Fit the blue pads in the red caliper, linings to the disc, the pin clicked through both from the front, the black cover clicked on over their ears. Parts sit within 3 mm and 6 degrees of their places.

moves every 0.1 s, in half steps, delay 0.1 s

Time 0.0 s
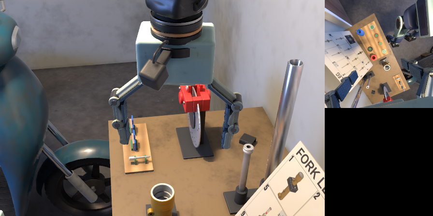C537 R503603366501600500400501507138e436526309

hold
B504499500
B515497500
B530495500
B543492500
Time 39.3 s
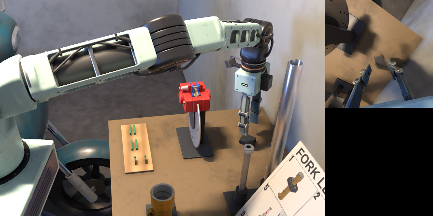C537 R561688480506600495557500582056e500592421

R504516500
hold
hold
hold
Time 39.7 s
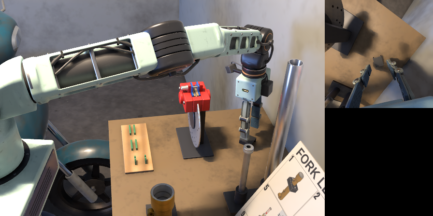C537 R562690480507600495557500582056e500594422

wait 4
R500510500
R498522499
R497534501
R497538501e496514511
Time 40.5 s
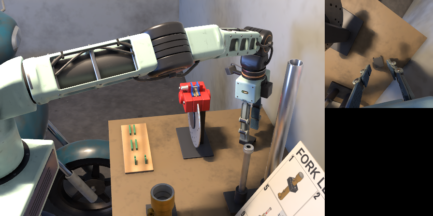C537 R561693480507600495557500582056e500596422

R497532501500498500500e496510511
R502518501e497506510
hold
hold
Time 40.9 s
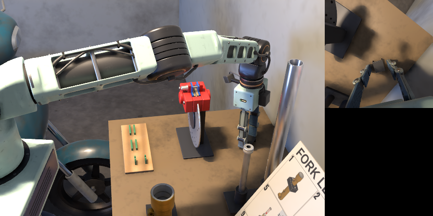C537 R561699480507600495556500583056e499598425

hold
R500500500500500500460
R500500500500500500460
R500500500500500500460
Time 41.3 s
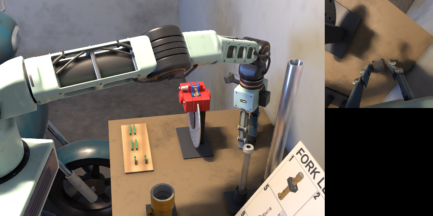C537 R561699480507600495556500583051e499598424

R500500500500500500460
R500500500500500500461
hold
hold
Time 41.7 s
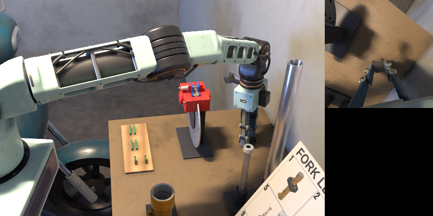C537 R561699480507600495556500583033e499598424

hold
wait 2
R500486500
R498468499
R494440499500496500500
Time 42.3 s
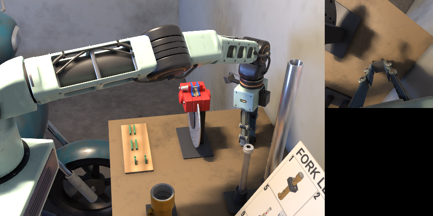C537 R561697480507600495556500583033e499595424

R487416499500490500500
R475398500500480500500
R464394499499472502500
R462390499499468502500
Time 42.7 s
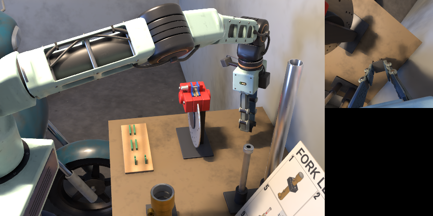C537 R557679480509600496547499588033e498578417

R461392501499470502500
R458392502499468502500
R454392500499466502500
R444408499498466504500e471434475
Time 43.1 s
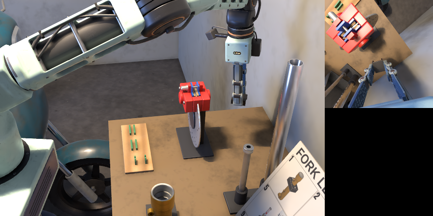C537 R548655480510600498525499597033e494561409

R431424501501466503500
R419454501499468502500
R415480501499470502500
R423498503499476502500
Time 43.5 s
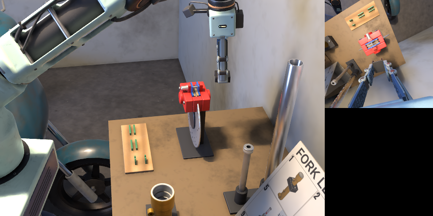C537 R533641480510600500500500600033e487548403

R436506501499482502500
R454508500501486503500
R474506502501492503500
R488502500
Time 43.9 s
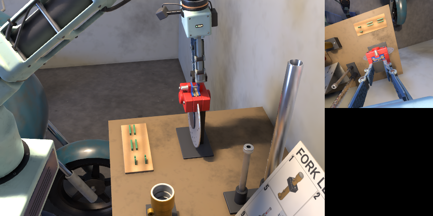C537 R520642480509600501487500599033e485545401

hold
hold
hold
hold
hold
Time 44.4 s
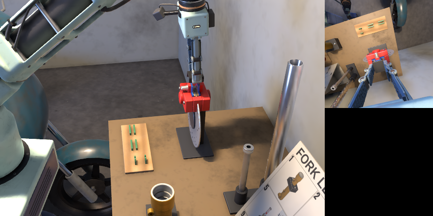C537 R519642480508600501487500599033e485545401

hold
R500508500
R500516500500498500500
R500520500
R500520500
R500518500
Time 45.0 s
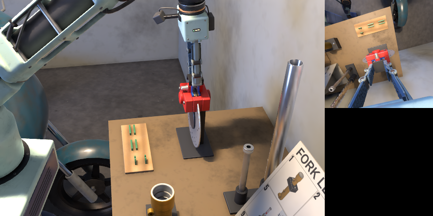C537 R519646480508600501486500599033e486547401

R502514501
hold
R500502500
hold
